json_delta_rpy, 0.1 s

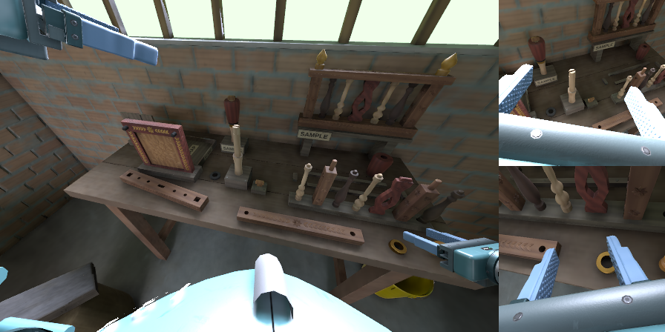R 346 -405 127, 74 20 -64, 23 -97 -3, 58. L 386 210 511, 77 -49 -41, -59 -80 -14, 110. Base. Camera 112 8 538, 74 7 -67, 9 -100 0

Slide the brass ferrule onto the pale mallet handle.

{"right": {"position": {"x": 3.4, "y": -4.1, "z": -14.8}, "rotation": {"roll": -0.3, "pitch": 0.7, "yaw": -2.2}}}
